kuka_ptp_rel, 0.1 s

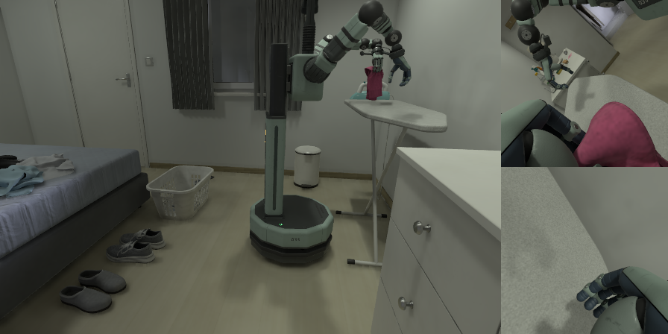R joints 146 34 58 111 69 -21 -17, 459 -171 1024, -25 -1 -97, 97 -1 -25, 44, tips 13 11 105, 18 68 105, 3 68 105, -11 68 102. L joints 141 37 28 74 -7 -83 -89, 506 219 1081, -2 -16 -99, 17 97 -16, 8, tips 12 -16 104, 17 -37 104, 3 -37 105, -11 -38 103. Torso joints 652. Base. Camera -214 -1598 1066, -2 95 -32, 100 2 0

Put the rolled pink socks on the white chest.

R: PTP_REL {A1 -0.03, A2 -0.04, A3 -0.01, A4 -0.06, A5 -0.01, A6 0.00, A7 -0.02}
L: PTP_REL {A1 -0.07, A2 -0.01, A3 0.02, A4 -0.07, A5 -0.01, A6 -0.03, A7 0.00}
L: GRIP(0.0)
SET_base({forward -19.6, left -22.2, turn_left 1.86})
